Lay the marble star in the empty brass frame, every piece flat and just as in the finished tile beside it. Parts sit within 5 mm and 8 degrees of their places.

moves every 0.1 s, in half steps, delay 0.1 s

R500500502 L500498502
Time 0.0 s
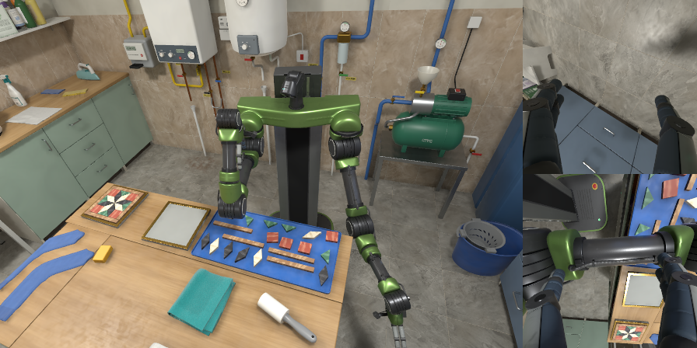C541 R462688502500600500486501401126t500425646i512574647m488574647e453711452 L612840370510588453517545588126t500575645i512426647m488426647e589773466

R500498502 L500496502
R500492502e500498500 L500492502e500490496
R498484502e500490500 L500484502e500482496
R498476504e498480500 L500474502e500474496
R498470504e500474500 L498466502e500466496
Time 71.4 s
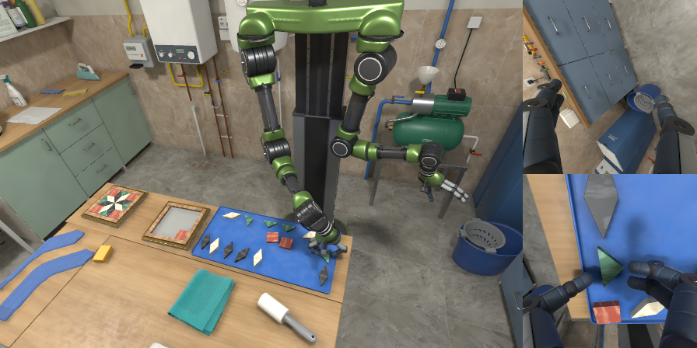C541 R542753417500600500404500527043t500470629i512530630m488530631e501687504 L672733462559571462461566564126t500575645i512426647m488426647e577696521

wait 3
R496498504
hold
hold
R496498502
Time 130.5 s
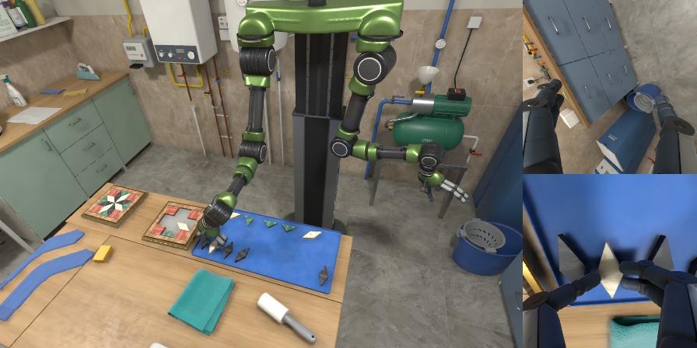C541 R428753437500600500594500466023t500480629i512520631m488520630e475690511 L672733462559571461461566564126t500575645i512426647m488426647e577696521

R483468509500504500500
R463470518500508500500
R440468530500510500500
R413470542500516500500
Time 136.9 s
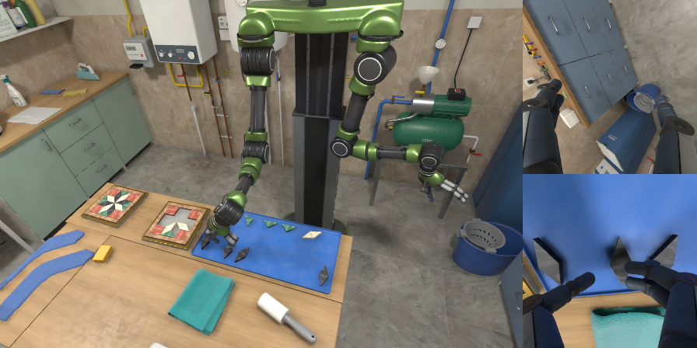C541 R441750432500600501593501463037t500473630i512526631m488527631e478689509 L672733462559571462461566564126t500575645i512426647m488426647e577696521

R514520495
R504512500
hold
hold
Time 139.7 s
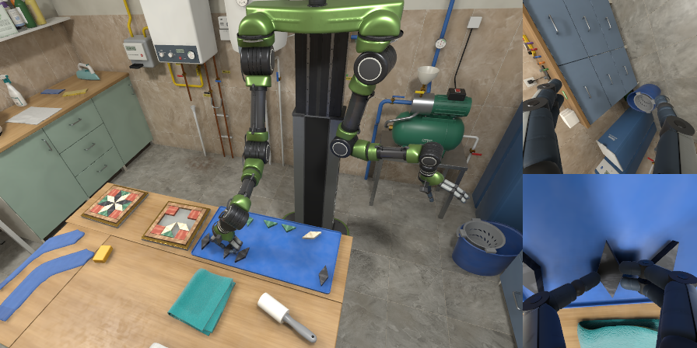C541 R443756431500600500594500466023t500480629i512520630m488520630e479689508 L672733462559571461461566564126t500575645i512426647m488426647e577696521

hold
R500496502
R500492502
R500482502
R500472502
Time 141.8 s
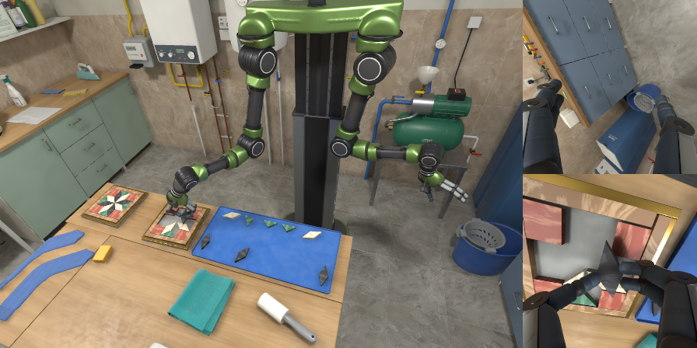C541 R387746476501600499600499504023t500480629i512520630m488520630e470695532 L672733462559571461461566564126t500575645i512426647m488426647e577696521

R456510539
R477512522
R493510509
hold
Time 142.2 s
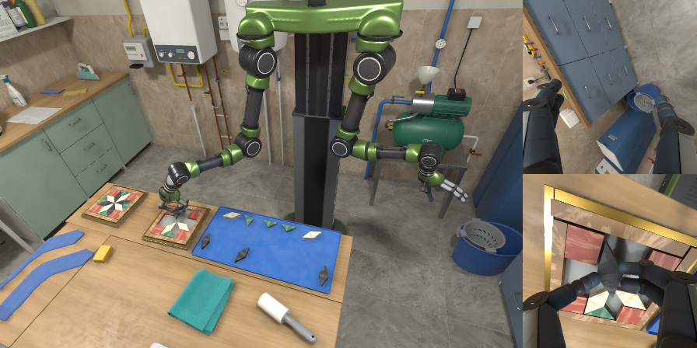C541 R379749482500600500600500509023t500480629i512520630m488520630e468695533 L672733462559571461461566564126t500575645i512426647m488426647e577696521

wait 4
R502498502
hold
hold
R506500502
R508500501
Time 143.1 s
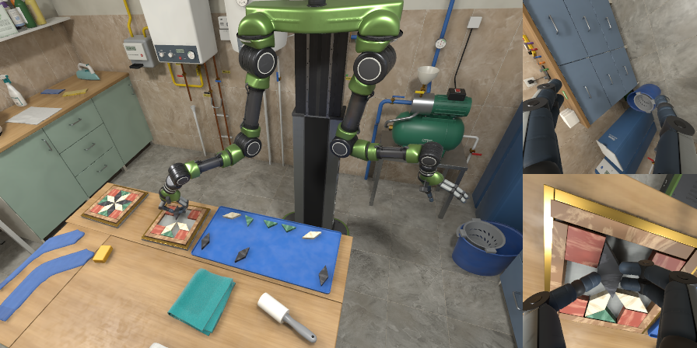C541 R379749482500600500600500509023t500480629i512520630m488520630e468695533 L672733462559571461461566564126t500575645i512426647m488426647e577696521

R508502501
R504502502
R502506502
R502510502
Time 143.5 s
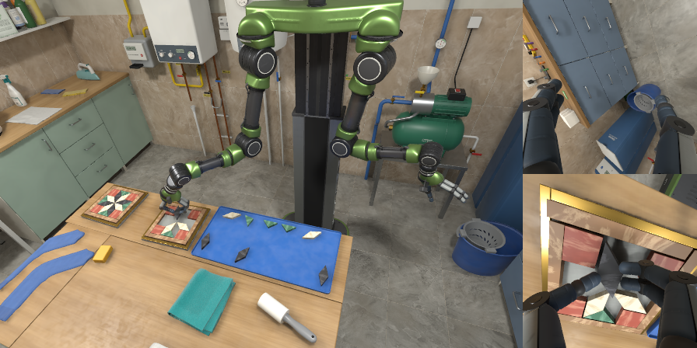C541 R380750482500600500600500509023t500480629i512520630m488520630e469695533 L672733462559571461461566564126t500575645i512426647m488426647e577696521

R502514502
R500512502
R498508502
R496504502
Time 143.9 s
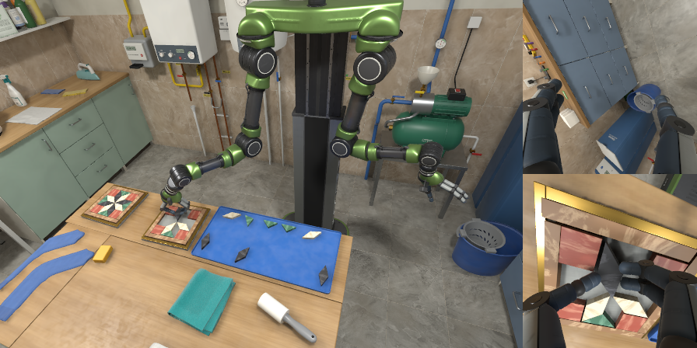C541 R380752482500600500600500509023t500480629i512520630m488520630e469695533 L672733462559571461461566564126t500575645i512426647m488426647e577696521

R496502504500502500500
hold
R500498502
hold
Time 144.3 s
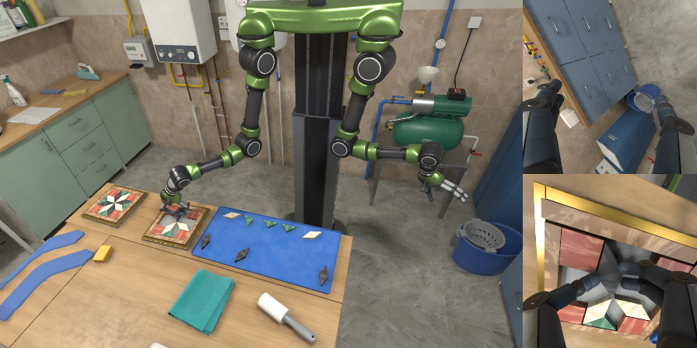C541 R379753482500600500600500508023t500480629i512520630m488520630e468695533 L672733462559571461461566564126t500575645i512426647m488426647e577696521

hold
R502496502t500504498i500497499m500497499
R502494502t500500501i500499500m500499500
R502486502t500498500i500502500m500502500
R504480502t500497500i500503500m500503500
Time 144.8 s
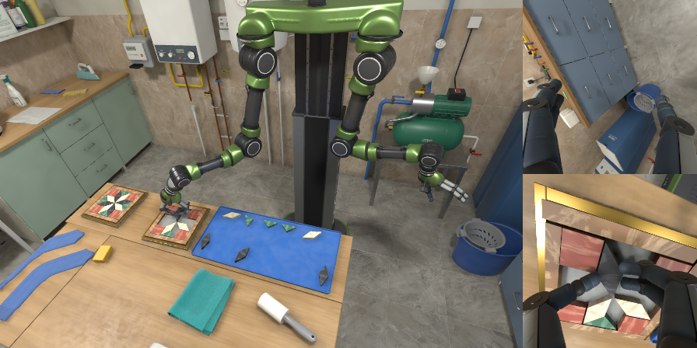C541 R379752482500600500600500508023t500480629i512520631m488520631e468695533 L672733462559571461461566564126t500575645i512426647m488426647e577696521

R514476499500498500500t500496500i500504500
R530478496
R558478492t500498500m500501500
R583476488500496500500m500501500
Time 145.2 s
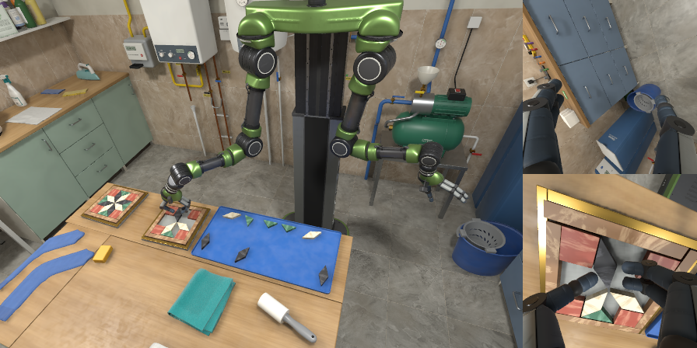C541 R383748481500600500600500509030t500476629i512524631m488523631e471695534 L672733462559571461461566564126t500575645i512426647m488426647e577696521

R611480485
R633486483500494500500
R645492480500494498500
R649496480500492498500
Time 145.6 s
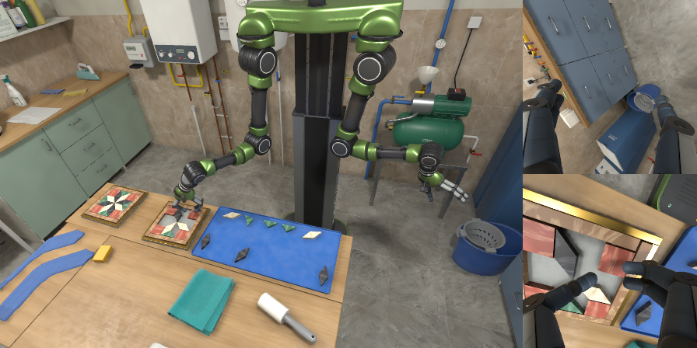C541 R403746479499600500599501511031t500475629i512524631m488524631e482698541 L672733462559571462461566564126t500575645i512426647m488426647e577696521

R649498480
R651500480500494498500
R651500480500494498500
R651500480500492498500
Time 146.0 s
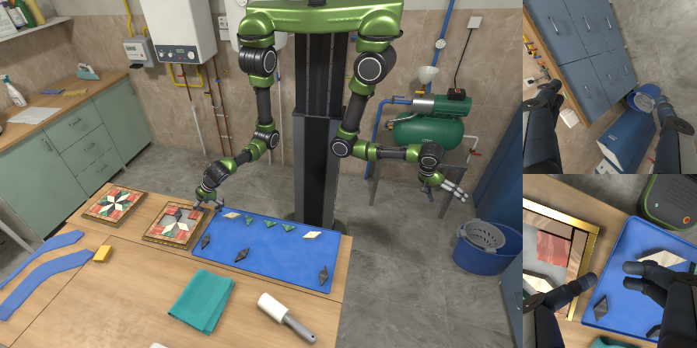C541 R428746475500600500599500515031t500475629i512524631m488524631e491698550 L672733462559571462461566564126t500575645i512426647m488426647e577696521

R649502478
R647506478500494498500
R633516481500494498500
R615526484
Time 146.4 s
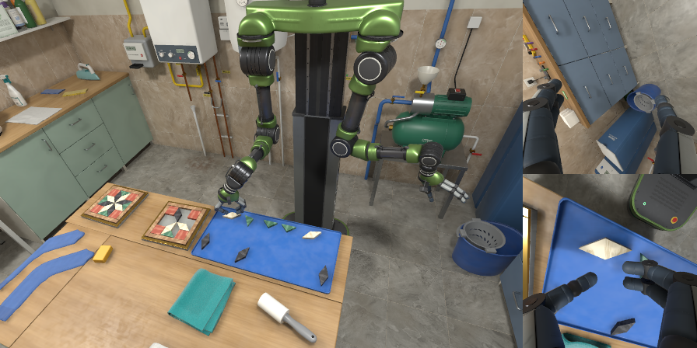C541 R449746472499600500598501518031t500475629i512524631m488524631e492697556 L672733462559571462461566564126t500575645i512426647m488426647e577696521

R587530488500496498500
R562528492
R536524496
R518520499
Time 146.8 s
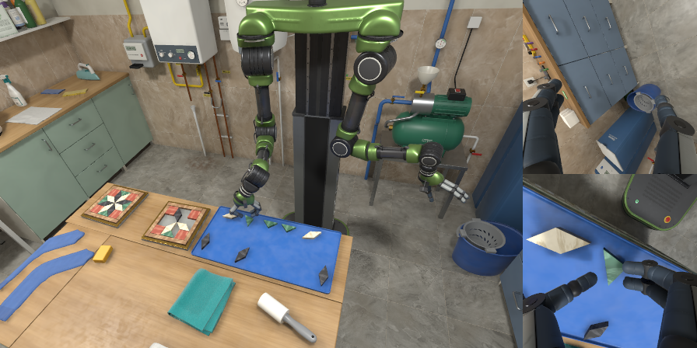C541 R463751470499600500598501520031t500475629i512524631m488524631e490697559 L672733462559571461461566564126t500575645i512426647m488426647e577696521

R506514500
hold
hold
hold
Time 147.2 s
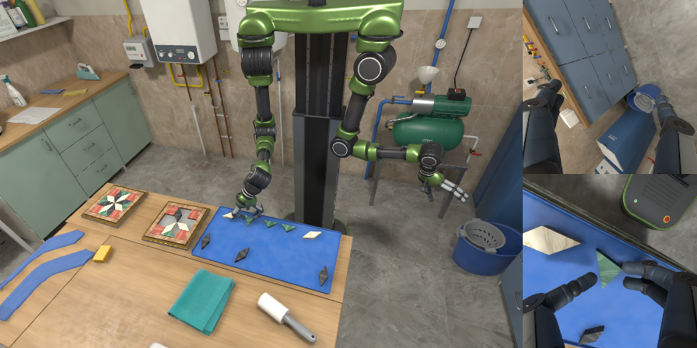C541 R465753469500600500598500520031t500475629i512524631m488524631e489697559 L672733462559571461461566564126t500575645i512426647m488426647e577696521

hold
hold
R498500502
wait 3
R498510502
R498518502500498500500
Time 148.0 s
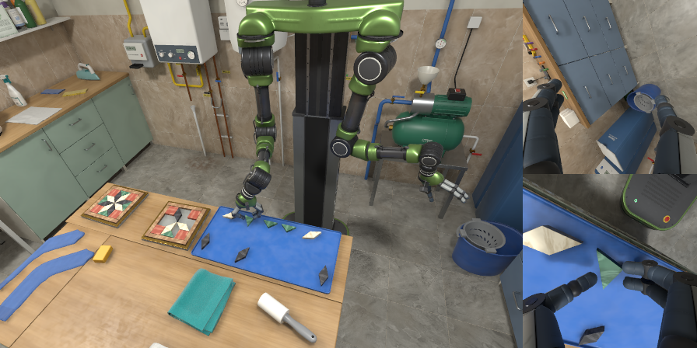C541 R464753470500600500598500520031t500475629i512524631m488524631e489697559 L672733462559571461461566564126t500575645i512426647m488426647e577696521

R500518502
hold
hold
hold
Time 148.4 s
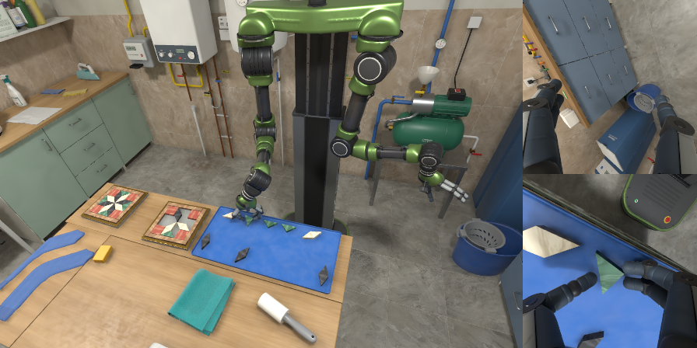C541 R464756470500600500598500521031t500475629i512524631m488524631e489697559 L672733462559571461461566564126t500575645i512426647m488426647e577696521

hold
Rt500504500i500495500m500495500
hold
Rt500504500i500495500m500495500
Rt500504500i500495500m500495500
Rt500504500i500495500m500495500
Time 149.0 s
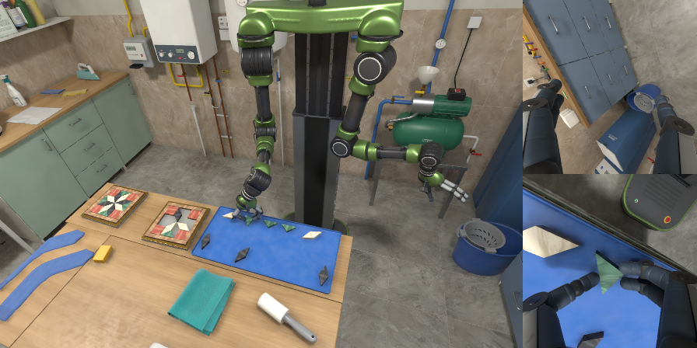C541 R464756470500600500598500521023t500479629i512519631m488519631e489697559 L672733462559571461461566564126t500575645i512426647m488426647e577696521

Rt500504500i500495500m500495500
Rt500499501i500495500m500500499
Rt500501499i500499499m500498499
Rt500505497i500497497m500496497
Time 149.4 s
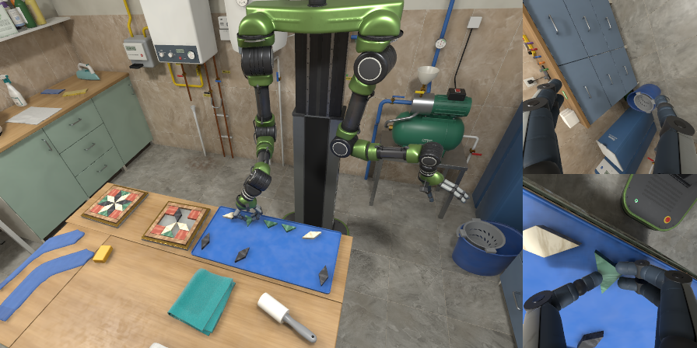C541 R464756470500600500598500521017t500482629i512516631m488517631e489697559 L672733462559571461461566564126t500575645i512426647m488426647e577696521

Rt500508495i500495496m500494497
R498498500t500505498i500496498m500495498
R498492500
R498484500
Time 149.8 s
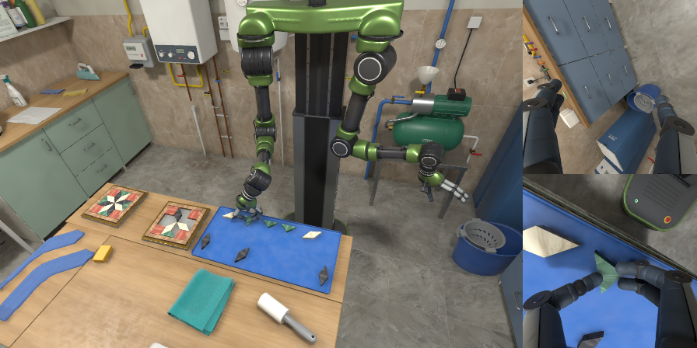C541 R464756470500600500598500521016t500482629i512515630m488516630e489697559 L672733462559571461461566564126t500575645i512426647m488426647e577696521

R500472502
R494466502t500506497
R482468503500502500500
R458470505500506500500
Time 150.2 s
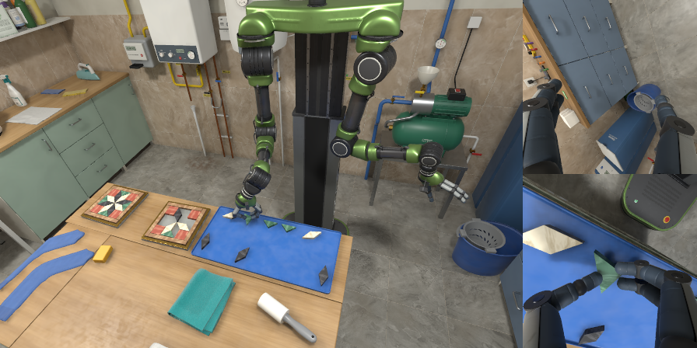C541 R464752470500600500598500521016t500482629i512515630m488516630e489697559 L672733462559571461461566564126t500575645i512426647m488426647e577696521

R430470505500512500500
R402472507500516500500i500496498
R376478508500518500500
R358488511500520500500t500507496m500495497
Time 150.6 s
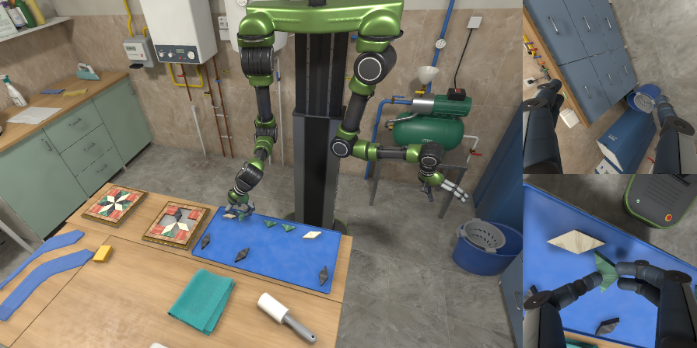C541 R452747470501600500599499515016t500482629i512515630m488516631e491697555 L672733462559571461461566564126t500575645i512426647m488426647e577696521

R348494512500522502500i500495497m500494497
R344498512500524502500
R344498512500524502500
R344498512500524502500
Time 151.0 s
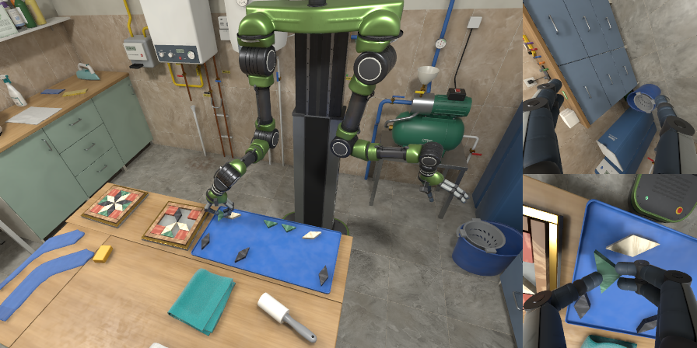C541 R431746471501600500600499504016t500482629i512515630m488516630e489698547 L672733462559571461461566564126t500575645i512426647m488426647e577696521

R346498512500524502500
R346500510500522502500
R346500510500522502500
R346498510500522502500
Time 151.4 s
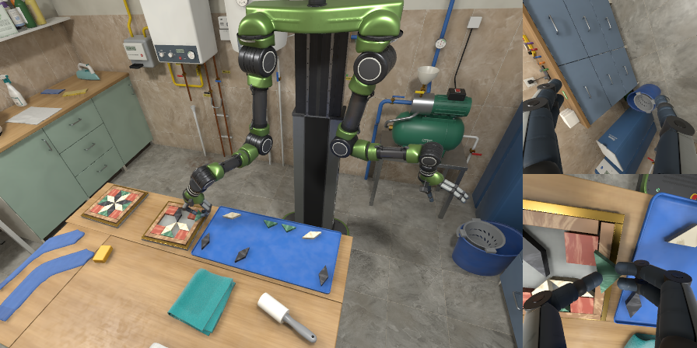C541 R402746473501600500599499489016t500482629i512515630m488516630e476696533 L672733462559571461461566564126t500575645i512426647m488426647e577696521

R346498512500524502500
R354500512500522502500
R368504511500520502500
R392506507500516502500
